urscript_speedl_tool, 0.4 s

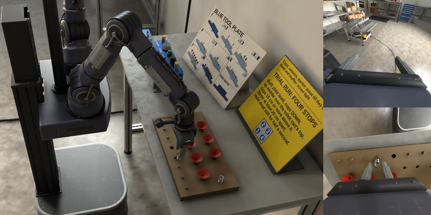R 126 1056 979, 0 100 0, -25 0 97, 30. L -633 805 1794, -75 41 -52, -57 0 82, 110. Base. Camera 1102, 4 66 75, 100 -6 0

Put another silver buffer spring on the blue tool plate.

speedl(in_tool([0.001, 0.000, 0.046, 0.00, 0.00, 0.00]), a=5) # right
rq_move(186) # right
speedl(in_tool([0.000, 0.000, 0.000, 0.00, 0.00, 0.00]), a=5) # left
rq_move(0) # left
set_base([0.000, 0.000, 0.000])
